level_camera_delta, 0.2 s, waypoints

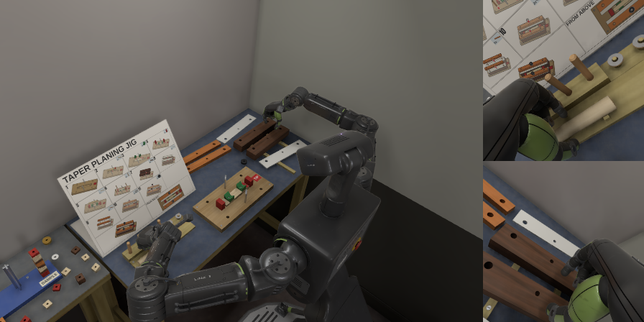R 212 1067 1389, 0 100 0, -75 -1 66, 27, tips 15 18 124, 15 76 125, 7 43 74, -10 40 66, -21 39 60. L -221 1170 772, 1 100 0, 75 -1 -66, 20, tips 15 -22 124, 15 -71 126, 7 -44 74, -10 -40 66, -22 -39 60. Base. Camera 1204, 5 68 73, 100 -7 0

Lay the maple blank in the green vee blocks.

R500500500500500500499t500499500i500500500l500500500 L499506501500500500498t500499500i500501500m500500500r500500500l501500499
